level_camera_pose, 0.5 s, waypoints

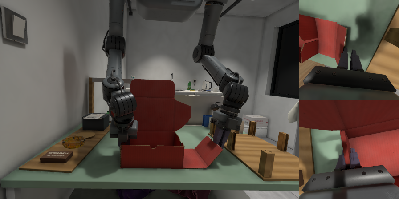R -88 267 588, -3 90 44, 100 2 4, 14. L 280 238 584, -22 98 -1, 97 22 5, 13. Base. Camera 1100, 1 12 99, 100 -4 0
R478567397497590544600502504014 L570559396478598499597522505013 B500500500

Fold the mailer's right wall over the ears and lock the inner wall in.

R478568398496588547600502504009 L567555395470595501595530505052
